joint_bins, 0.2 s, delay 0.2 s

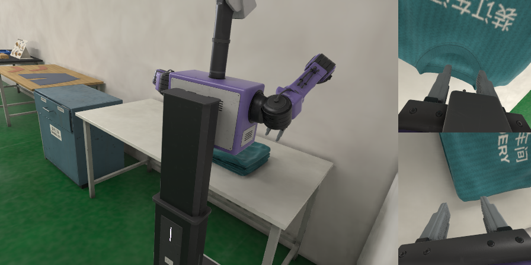R joints 125 14 27 92 -18 -46 46, 538 -113 171, 2 20 -98, 8 98 20, 56. L joints 81 56 82 118 -73 -94 7, 424 188 134, 0 -1 -100, -100 -9 0, 47. Torso joints 830. Base. Camera -795 -500 696, 77 51 -38, 58 -81 9

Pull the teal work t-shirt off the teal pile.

128 128 128 128 128 128 128 153 126 131 128 122 127 132 107 129 128 128 128 128
